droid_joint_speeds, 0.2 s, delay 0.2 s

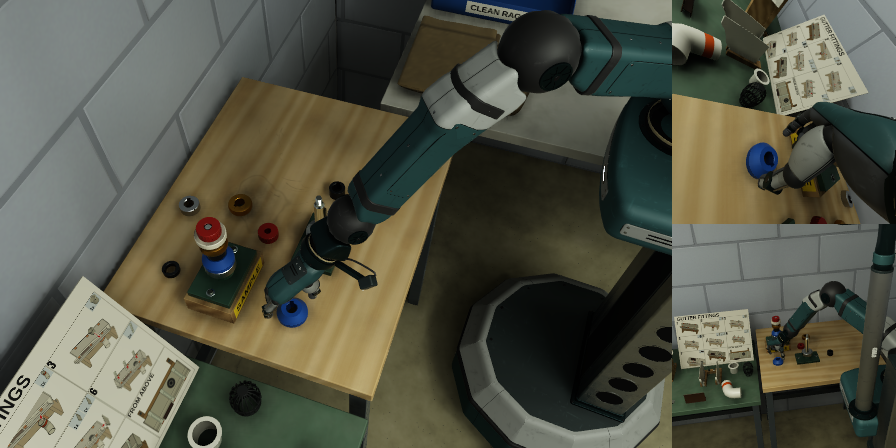R joints -38 63 81 -2 -14, 585 420 55, 11 -10 -99, 65 76 0, 47, tips 15 4 125, 15 90 126, 6 43 74. Torso joints 721. Camera 299 850 1031, 23 -52 -82, -92 -39 -2

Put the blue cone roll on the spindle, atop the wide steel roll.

[0.01, 0.16, -0.11, -0.06, -0.01, 0.51, 0.000, 0.000, 0.000, 0.000, 0.000, 0.000, 0.000, 0.000, 0.000, 0.000]
